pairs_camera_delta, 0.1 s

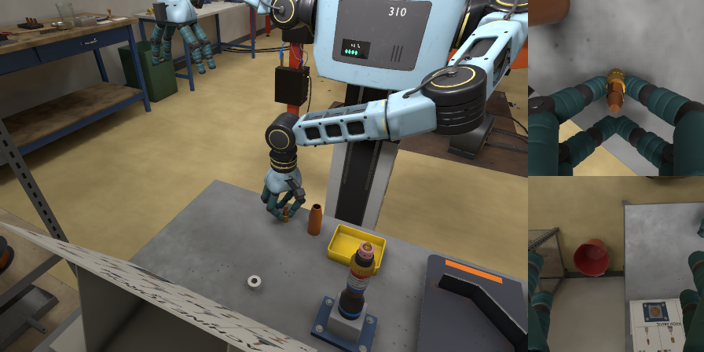R -185 -261 707, 0 81 59, 88 28 -39, 112, tips 19 -66 131, 19 66 131, -19 66 131, -19 -66 131. L 46 85 783, 1 81 59, -93 23 -30, 8, tips 19 12 130, 19 -13 130, -19 -5 127, -19 5 127. Base. Camera 554, 0 -81 -59

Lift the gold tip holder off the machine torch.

R: position x=+0 y=+0 z=+0 rotation rx=-0.1 ry=+0.0 rz=-0.1 thumb thumb_x=+0 thumb_y=+0 thumb_z=+0 index index_x=+0 index_y=+0 index_z=+0 middle middle_x=+0 middle_y=+0 middle_z=+0 ring ring_x=+0 ring_y=+0 ring_z=+0 | L: position x=+0 y=+2 z=+1 rotation rx=-0.1 ry=-0.2 rz=+0.0 grip=-8 thumb thumb_x=-1 thumb_y=-19 thumb_z=-10 index index_x=-1 index_y=+29 index_z=-17 middle middle_x=+0 middle_y=+19 middle_z=-12 ring ring_x=+0 ring_y=-19 ring_z=-12 | base forward=+0 left=+0 turn_left=+0.0
